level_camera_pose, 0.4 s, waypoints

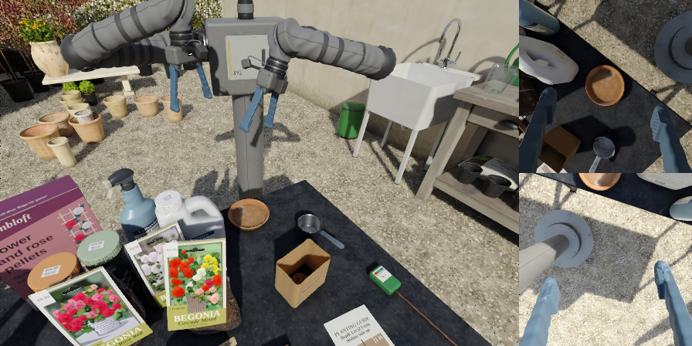R -215 287 780, 0 100 0, -58 0 -82, 124. L -8 342 714, -31 94 -15, 52 30 80, 124. Camera 658, 0 59 81, 100 0 0
R446572445500600500442500418124 L498585429469594485552530580124

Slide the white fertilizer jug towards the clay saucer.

R446572445500600500403500476124 L492597416454586477519535592124
